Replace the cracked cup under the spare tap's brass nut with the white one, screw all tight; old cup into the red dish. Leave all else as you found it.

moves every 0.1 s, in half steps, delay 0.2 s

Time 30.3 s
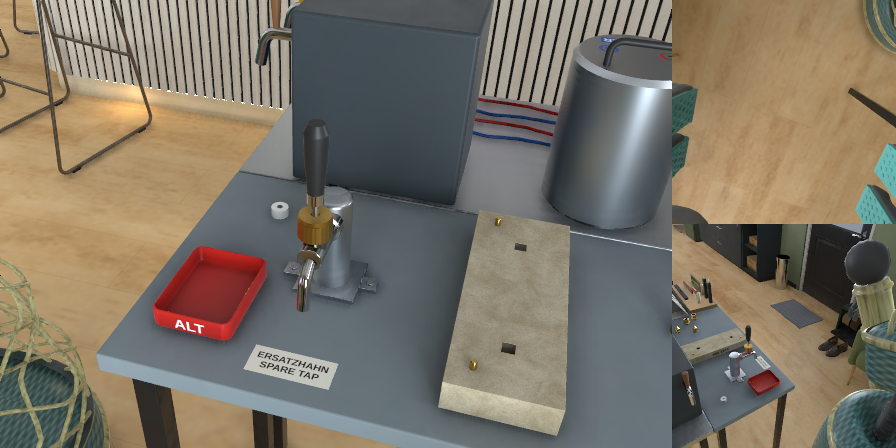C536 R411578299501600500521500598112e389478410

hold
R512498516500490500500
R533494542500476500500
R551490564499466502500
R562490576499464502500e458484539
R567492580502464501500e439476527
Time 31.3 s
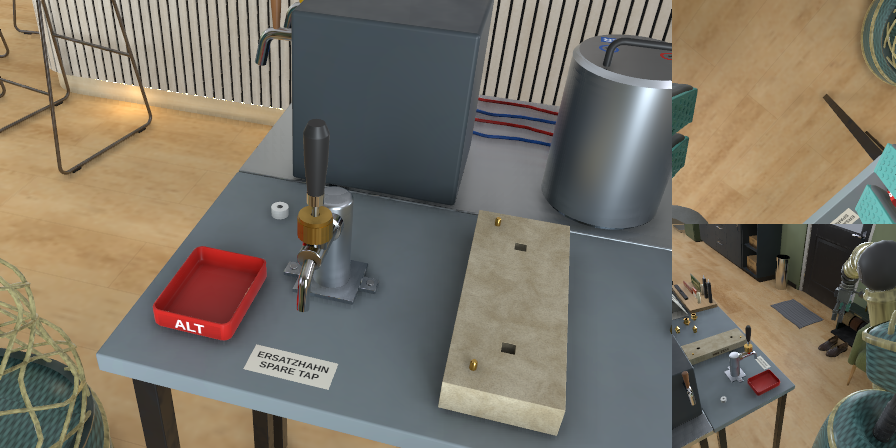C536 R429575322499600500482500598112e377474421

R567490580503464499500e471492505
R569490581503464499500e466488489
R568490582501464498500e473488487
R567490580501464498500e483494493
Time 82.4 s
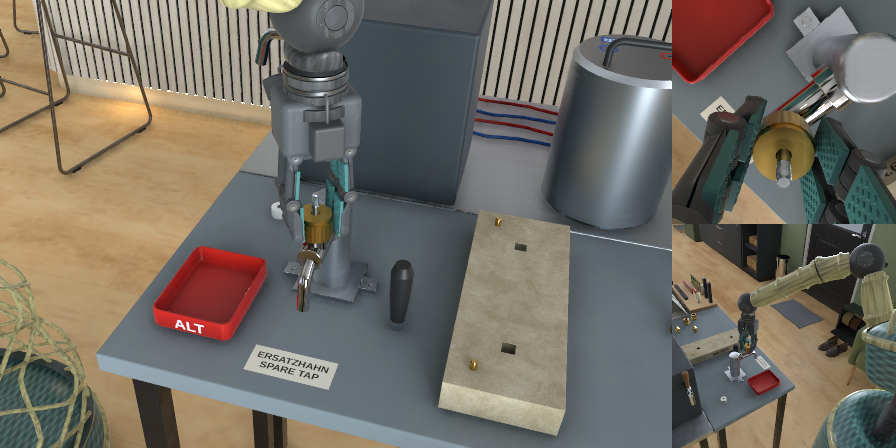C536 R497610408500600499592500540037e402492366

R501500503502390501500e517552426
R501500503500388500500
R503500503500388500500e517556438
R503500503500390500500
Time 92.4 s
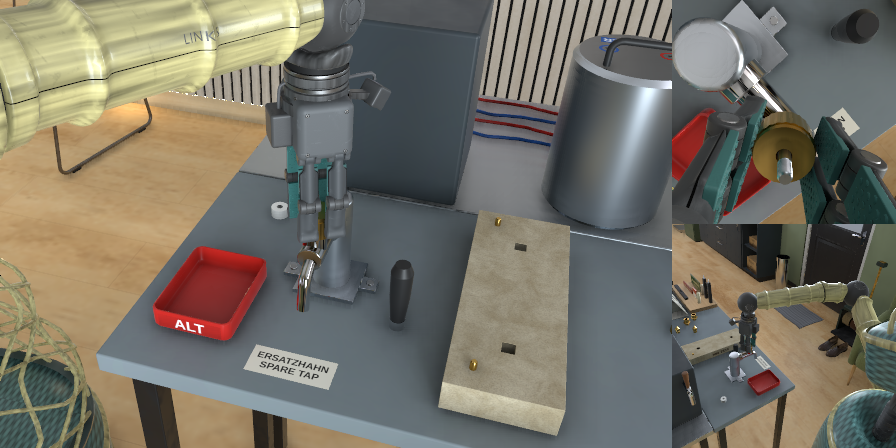C536 R497609408500600500536500407037e416544319

hold
R501470503502508501500
R501440503502516501500e492474506
R501418504500518500500e491466510
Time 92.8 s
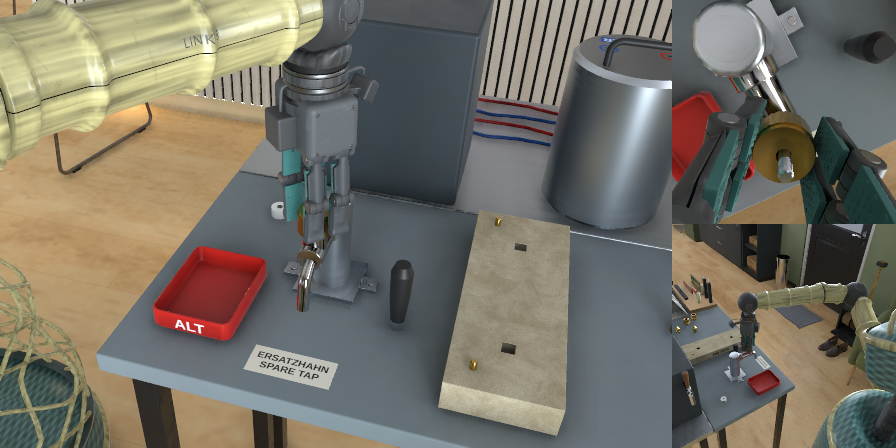C536 R497609408500600500548500412037e416545319

R506420508498518499500e495464517
R524450524500518500500
R543490543500518500500
R556530555500518500500
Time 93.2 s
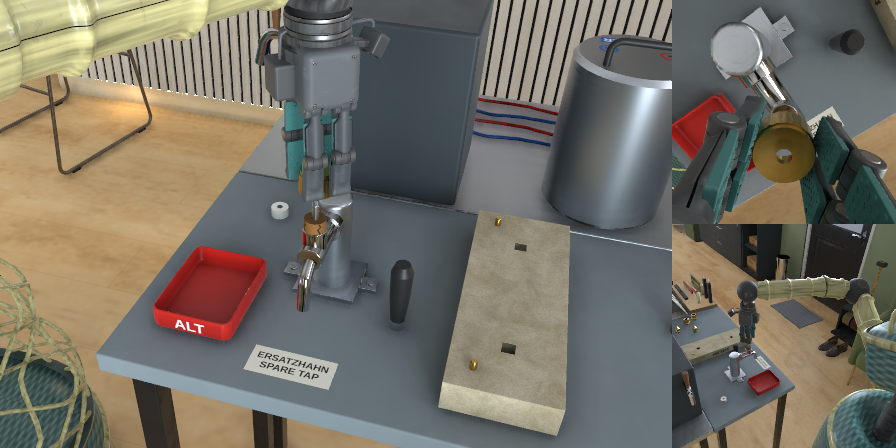C536 R498594409500600500537500407037e415538321

R558552560500518500500e558518560
R557566560501518498500e559528559
R557572558501518498500e555530557
R554576555501516498500e553532557
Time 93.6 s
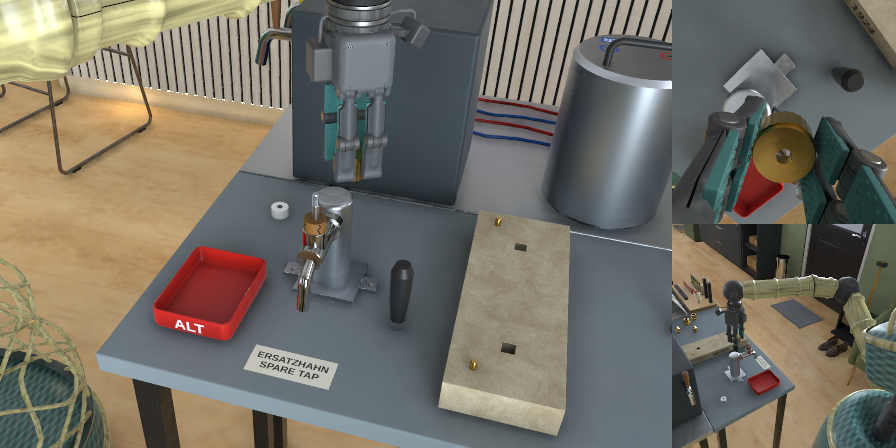C536 R508598420499600500524500403037e425538333

R552578554499516497500e548534555
R549582551501518498500e546538554
R548582549501518498500e544542554
R545586544501518498500e541546551
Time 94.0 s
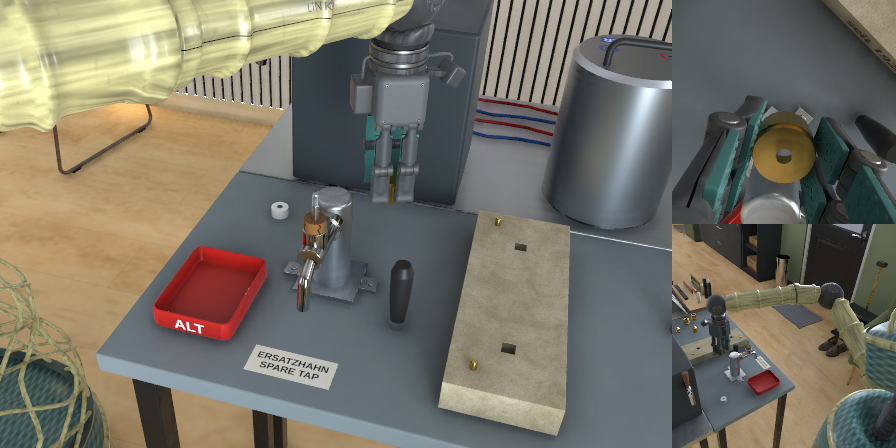C536 R520614432499600500511500401036e436545346

R540588540501518498500e537546548
R527578527501518498500e525536533
R512560514501516498500e515528517
R503540503501510498500e508522502
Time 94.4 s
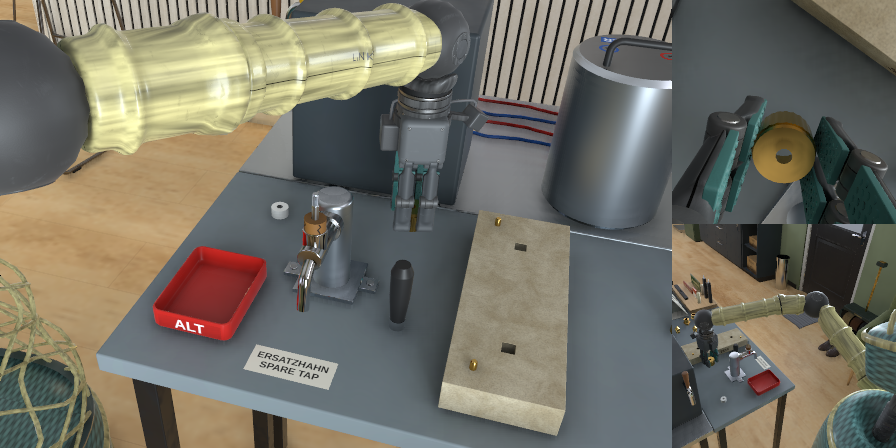C536 R530632441499600500497500400036e445555358

R502524501
R500510500
hold
hold
